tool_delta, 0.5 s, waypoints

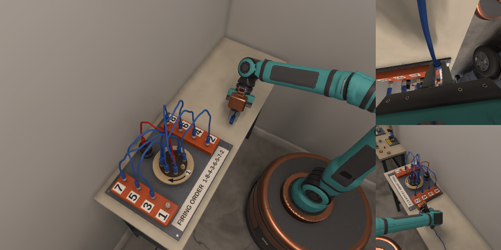R 214 945 639, -26 77 -58, 91 0 -41, 16. Camera 1014, 2 84 54, 100 -2 0

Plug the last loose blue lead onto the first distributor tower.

R396517527485565465484
